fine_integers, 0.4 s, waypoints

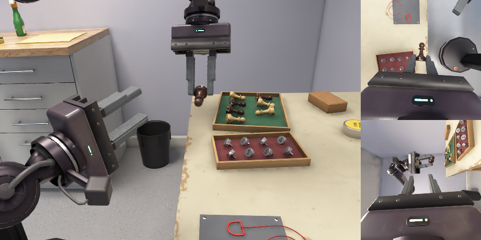R 452 220 181, -14 98 15, -2 15 -99, 38. L 441 381 162, 26 -34 -91, -81 -58 -2, 26. Camera 803 -10 350, -67 61 -43, 69 72 -5
45180,21982,18093,-14138,-1018,1113,3781,44053,38132,16237,25757,-13309,5853,2565

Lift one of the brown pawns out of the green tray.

45202,21968,18086,-14144,-1012,1112,3781,44262,29984,19855,21327,-18276,4885,0
